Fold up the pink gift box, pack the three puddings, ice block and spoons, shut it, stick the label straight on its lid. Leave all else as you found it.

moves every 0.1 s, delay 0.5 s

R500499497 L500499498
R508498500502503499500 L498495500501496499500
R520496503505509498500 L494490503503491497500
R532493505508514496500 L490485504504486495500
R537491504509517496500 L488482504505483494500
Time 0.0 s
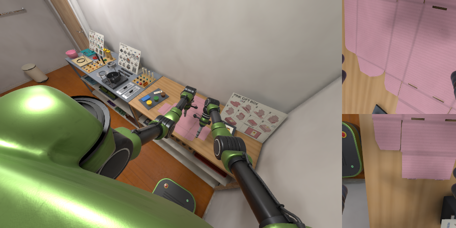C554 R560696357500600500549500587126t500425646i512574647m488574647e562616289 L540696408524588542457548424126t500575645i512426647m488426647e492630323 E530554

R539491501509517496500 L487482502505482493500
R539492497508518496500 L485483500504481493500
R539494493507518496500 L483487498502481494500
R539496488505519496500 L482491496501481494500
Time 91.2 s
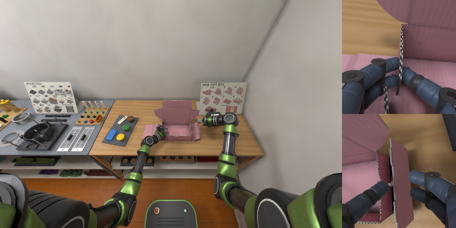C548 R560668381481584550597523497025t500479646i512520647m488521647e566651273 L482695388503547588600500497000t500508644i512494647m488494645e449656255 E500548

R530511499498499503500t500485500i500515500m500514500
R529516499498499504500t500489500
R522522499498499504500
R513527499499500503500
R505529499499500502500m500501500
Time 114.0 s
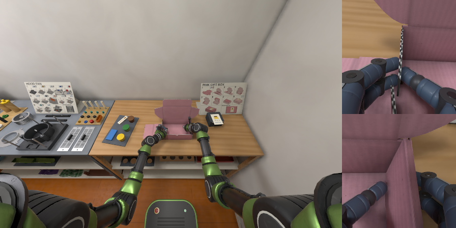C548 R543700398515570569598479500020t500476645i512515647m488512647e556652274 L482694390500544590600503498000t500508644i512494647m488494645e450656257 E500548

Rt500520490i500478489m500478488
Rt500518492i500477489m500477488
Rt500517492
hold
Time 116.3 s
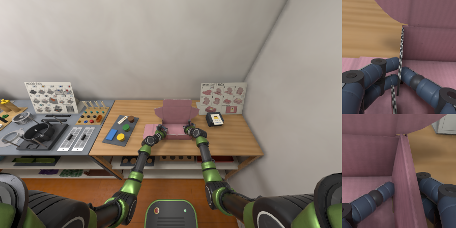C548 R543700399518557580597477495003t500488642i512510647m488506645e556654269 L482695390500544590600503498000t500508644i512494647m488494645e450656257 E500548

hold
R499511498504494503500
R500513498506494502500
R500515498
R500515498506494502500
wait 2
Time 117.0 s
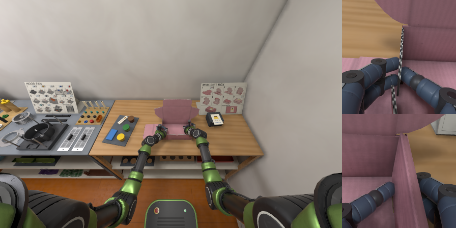C548 R543701399517556581597477495003t500488642i512510647m488506646e557654268 L482695390500544590600503498000t500508644i512494647m488494645e450656257 E500548

hold
hold
R502518497506497506500
R502520497507497506500
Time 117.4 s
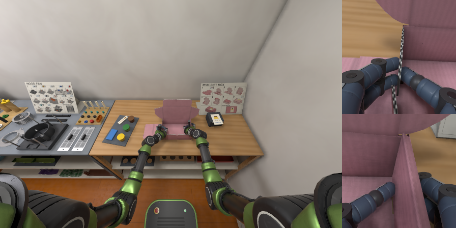C548 R544700399517554582597474497003t500489641i512511647m488506646e557654269 L483695390500544590600503498000t500508644i512494647m488494645e451656258 E500548

R502521496
hold
hold
hold
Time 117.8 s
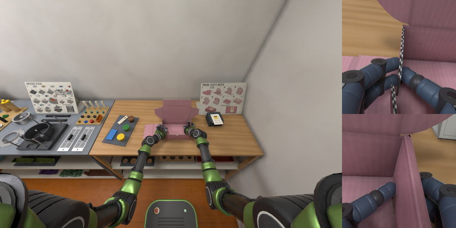C548 R543700400516554582597474498003t500489641i512512647m488507646e557654269 L482695390501545589600500499000t500508644i512494647m488494646e450656257 E500548

R504525494506499505500
R504528494507499505500
R505528493507499505500
R506530492
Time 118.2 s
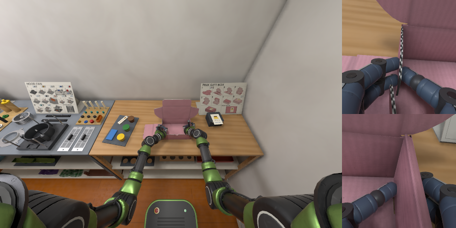C548 R542700401514552584597475500003t500491641i512513647m488508646e557654269 L482694390501544590600500499000t500508644i512494647m488494645e450656258 E500548

hold
Rt500514492m500475487
hold
hold
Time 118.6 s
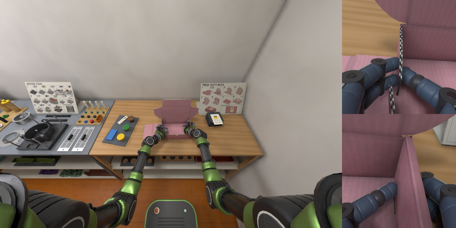C548 R541699401512550586597475501003t500491641i512513648m488509646e556654270 L482694390501543590600500499000t500508644i512494647m488494645e450656257 E500548

R508534491504502505500
R508537491506501505500
hold
hold
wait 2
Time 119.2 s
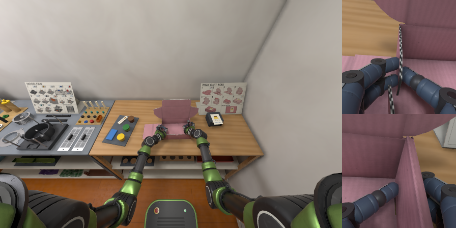C548 R541699402511549586597475502003t500492640i512515648m488510647e556654270 L482694390501542591600500499000t500508644i512494647m488494645e450656257 E500548

R500504504499500500500 L500503504499500500500
hold
L500503504
Ri500476488m500478488
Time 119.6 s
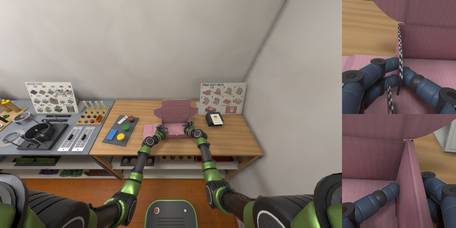C548 R540698403509546588597476503003t500494639i512516648m488511647e557654271 L482694391501542591600500499000t500508644i512493647m488495645e450656258 E500548

Rt500516491
R497498496506497501500t500513494i500478489m500479489 Lt500476485i500522488m500519490
R498500498501497504500t500508497i500483492m500484492 L501503499503498500500t500481490i500518491m500515493
R500501499496497507500t500505499i500486494m500486494 L500505501502497500500t500484492i500515493m500512495
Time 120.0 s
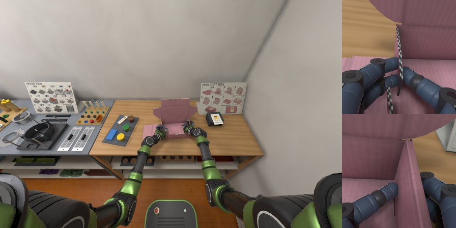C548 R541698402511551585596472504002t500491640i512513648m488508647e556653270 L482694389502544590600499499000t500508644i512493647m488495645e450656256 E500548

R501500500492497510500t500502500i500487495m500488495 L500506501502496501500t500487494i500513494m500510496
R502499500490496512500t500500501i500489496m500488495 L500506501502496501500t500488495i500511495m500508497
R502498500489495512500m500488495 L500506501503496501500t500489495i500510496m500508497
R502498500490495511500t500499500i500490495 L499506501504496501500t500490496i500509496m500507497
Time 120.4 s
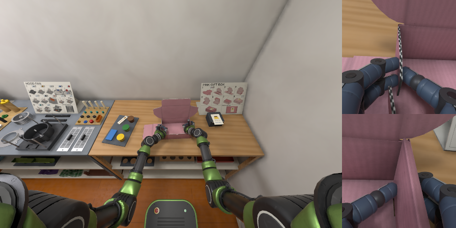C548 R541698402511549587597476502002t500491640i512513648m488509647e556653269 L482694389501543590600500499000t500508644i512494647m488495645e450656255 E500548

R501500499496495509500i500490496 Lt500491496i500508496
R501503499504494506500
R501506499509494504500t500501500i500490496m500485493 Lt500492496i500507497
R501509498511494503500
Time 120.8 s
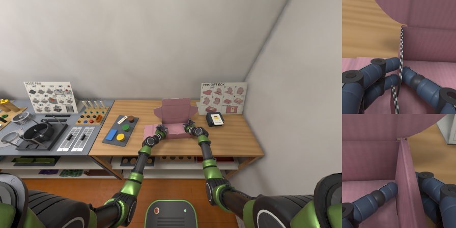C548 R541699402507555583599484502005t500491641i512514648m488512648e557653270 L482694389498544590600499502000t500509645i512494647m488494646e450656254 E500548

R502510498i500490496 Lt500492497i500506497
Rt500499501i500487495m500485494 Lm500507497
R502508498505493503500 Lt500492497i500507497m500506498
hold
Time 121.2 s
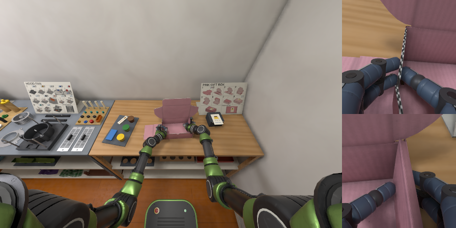C548 R541699403502559581600493503010t500488641i512516649m488515650e558652273 L482695390496543590600499506000t500509645i512494647m488493646e450656255 E500548

Rm500486495
hold
R501507498501493505500t500504498i500484494m500482493
R501505498497493503500t500508496i500481492m500479491
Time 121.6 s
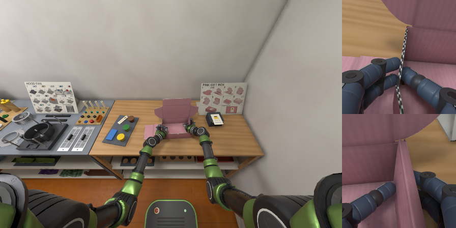C548 R542699404503554584600491502010t500488642i512516648m488515649e558652272 L482695390495543590600499506000t500509645i512494647m488493646e451656256 E500548

R502502499493493503500t500508496
R503499500490492503500i500481492m500479491
R505497501488492506500
R506497500488492509500t500504499
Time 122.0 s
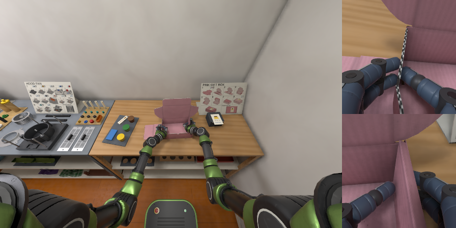C548 R542699404504553585600490502011t500487643i512516648m488514649e558652272 L482695390495543590600499506000t500509645i512494647m488493646e451656256 E500548

R506498499491492509500 L500506500
R504499499t500505498i500483493
R502500499498494505500t500506497i500486493
Rt500508496i500489494m500484492
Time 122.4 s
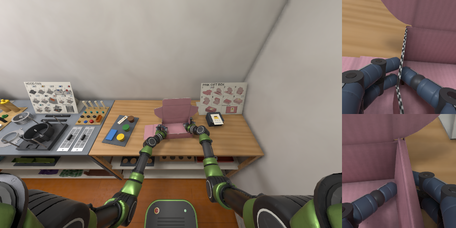C548 R542699403504559581600491502007t500490641i512514648m488513649e558652273 L482695390495543590600499506000t500509645i512494647m488493646e450656255 E500548

Ri500490495m500485493
hold
hold
R498502499507498501500
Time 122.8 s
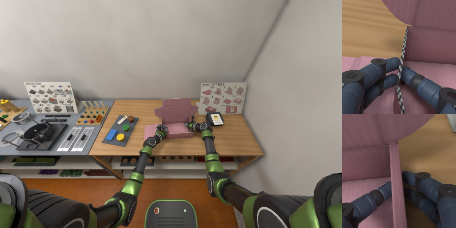C548 R543699403497567574600498506004t500488642i512509647m488509648e559650277 L482695390495543590600499506000t500509644i512494647m488493646e450656255 E500548

R498504500512498501500
R499507499515498501500
R499510499516499501500
Rt500510496i500486494m500483492
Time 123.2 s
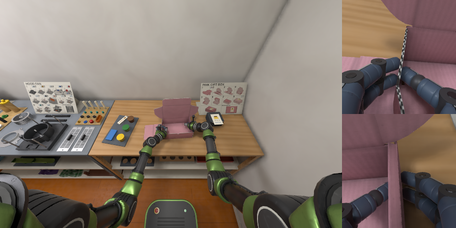C548 R543699403494567574600500508004t500488642i512509646m488509647e560650278 L482695390495543590600499506000t500509644i512494647m488493646e450656255 E500548

R497512498511500500500
hold
R496512498
L500506500503500502500
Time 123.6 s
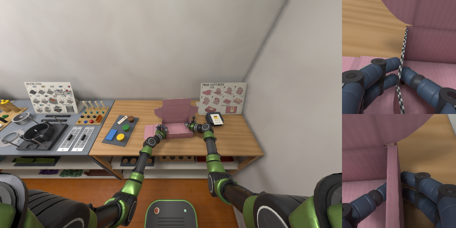C548 R543698404492561579599500510004t500487642i512509646m488508647e560650278 L482695390495543590600499506000t500509644i512494647m488493646e450656256 E500548

hold
hold
hold
R495514498509501502500
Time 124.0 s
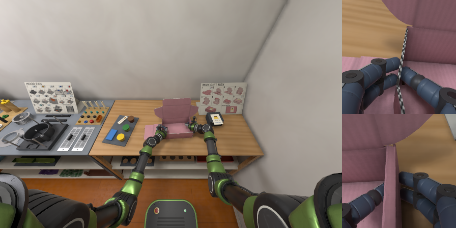C548 R544698404492559580599499511004t500485643i512507646m488506647e560651278 L482695391495543590600499506000t500509645i512494647m488493646e450656257 E500548

R494515498508501502500
R494517498507502502500
R494519498507502501500
R494519498507501501500
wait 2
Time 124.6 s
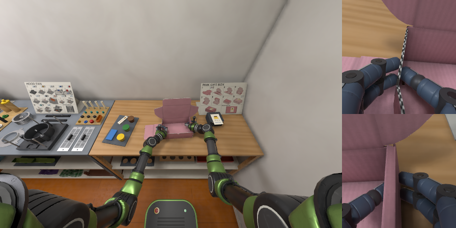C548 R544698405491560580599499512004t500485643i512507646m488506647e560651278 L482695391495543590600499506000t500509645i512494647m488493646e450656257 E500548

hold
R494516498510501495500t500520490i500483491m500480489
R494514498512501491500t500523488i500480489m500477487
R494515498516501492500
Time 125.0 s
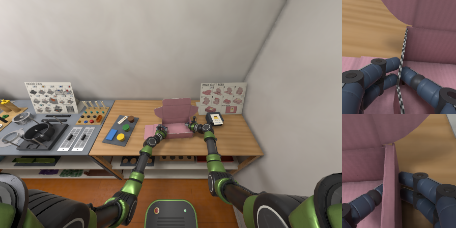C548 R544698405491561579599501511004t500485643i512506645m488506647e560650279 L482695391495543590600499506000t500509645i512494647m488493646e450656257 E500548

R494516498519501495500
R494517497t500524487
L499507501
hold
hold
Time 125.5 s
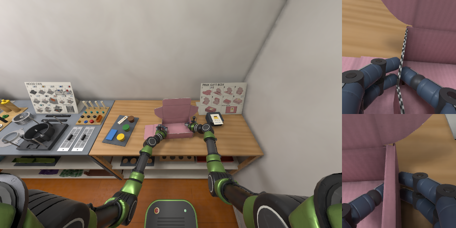C548 R544698405493560580599497511003t500485643i512506645m488505646e560650278 L482695391495543590600499506000t500509645i512494647m488493646e450656257 E500548

R490518497511506504500
hold
hold
hold
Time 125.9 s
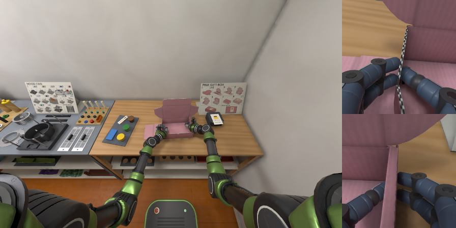C548 R545697405493554584598488515003t500482644i512504645m488501645e560651278 L482694391495542591600499506000t500509645i512494647m488493646e450656257 E500548

R489514497505505503500t500515495i500492496m500492496
R488511498500506504500t500501500i500501500m500501500
R487508499495506503500t500499500i500502500m500502500
R488504500493506497500t500496500i500502500m500501499
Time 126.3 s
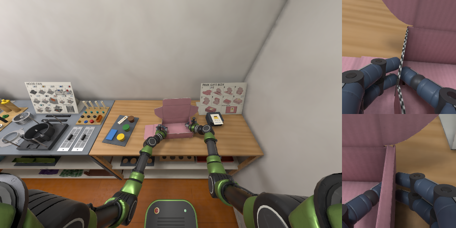C548 R545698405493554584598490515003t500481644i512502644m488500644e560651277 L482695391495543590600499506000t500509645i512494647m488492646e450656257 E500548

R488503501491506494500t500495500i500502500m500501499
R489502501492506492500t500497500m500501499
R492503501495505493500i500500499
Rm500497498
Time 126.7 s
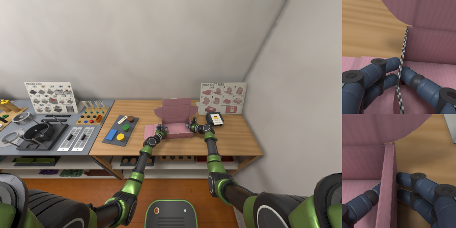C548 R544698404491559580599496514006t500481644i512505645m488503645e560651277 L481695391495543590600499506000t500509645i512494647m488492646e450656256 E500548

Rm500495498
Ri500495498m500493497
R497502500501500499500m500492497
Ri500494497m500492496
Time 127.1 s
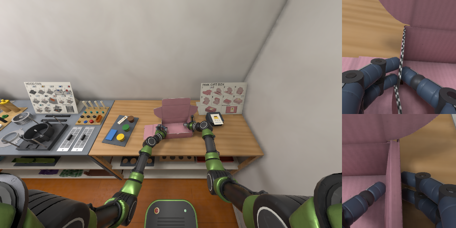C548 R542699404497568573599493511017t500475644i512510646m488508646e559650279 L481695390496543590600499505000t500509645i512494647m488493646e450656256 E500548

Ri500493497m500491496
Rm500490496
R497502500501499502500t500504499i500497499m500496498
R497502500503499505500t500512497i500492498m500491497
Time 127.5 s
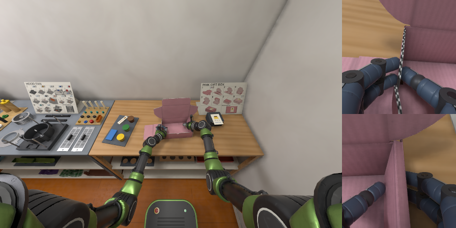C548 R542699404500569573599490509018t500475644i512511645m488509646e558650279 L481695390495543590600499506000t500509645i512494647m488493646e450656256 E500548

R497503500505498508500t500518494i500487495m500486494
R498503501507498510500t500514495
R498504500509498509500t500505499m500487495
R497505500511498507500t500497502i500492497m500490496
R497506500512498504500t500494503i500495498m500492497
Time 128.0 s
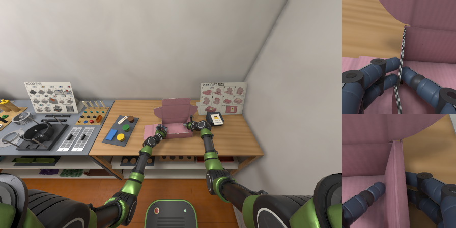C548 R542699404500568573599490509017t500475644i512511645m488509646e558650279 L481695390495543590600499506000t500509645i512494647m488493646e450656256 E500548

Rt500494502i500497499m500494498
Ri500499500m500496499
Rt500500502i500508501m500508500
Ri500509501m500509500
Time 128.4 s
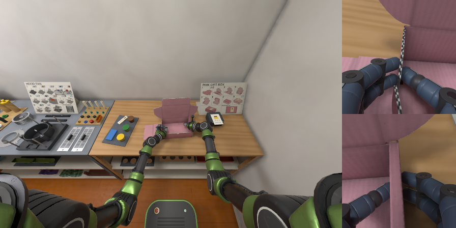C548 R542699404494566575600499509005t500487641i512510645m488509646e559650279 L482695390495543590600499506000t500509645i512494647m488493646e450656256 E500548

R497509498i500509501m500509500
Ri500503501m500504501
Rm500500501
R500501501500500500500i500498500m500498500 L500501501500500500500
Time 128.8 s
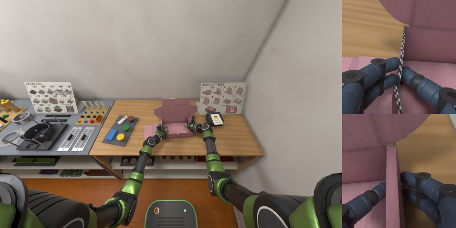C548 R542698405492561579600501509011t500481644i512509645m488509646e560650278 L482695391495543590600499506000t500509645i512494647m488493646e450656256 E500548

hold
hold
hold
hold
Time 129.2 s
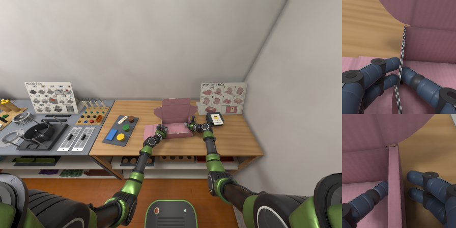C548 R542698405491561579599502510019t500482645i512518647m488518646e560650278 L482695391495543590600499506000t500509645i512494647m488493646e450656256 E500548

R498504497503501500500
R498508495503502499500
hold
R498508495
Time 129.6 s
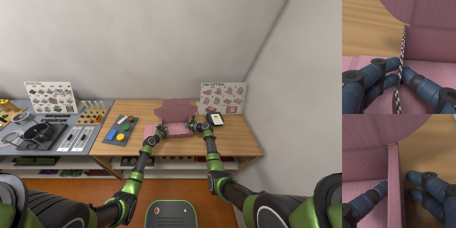C548 R542698404491563577599502510018t500482645i512517647m488517647e560650278 L482694390496545589600498506000t500509645i512494647m488493646e450656255 E500548

hold
hold
hold
R498507497505501498500t500504500i500495500m500496500
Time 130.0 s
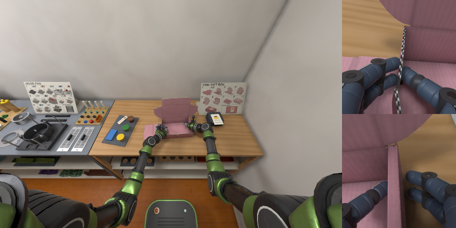C548 R542698404491562578600502509017t500482645i512517647m488517647e560650277 L482694390496544590600499506000t500509645i512494647m488493646e450656255 E500548

R499507497505501497500t500505500m500495500
Rt500505500i500494500m500495500
Rt500500501i500494500m500495500
Rt500499500i500494500m500495500
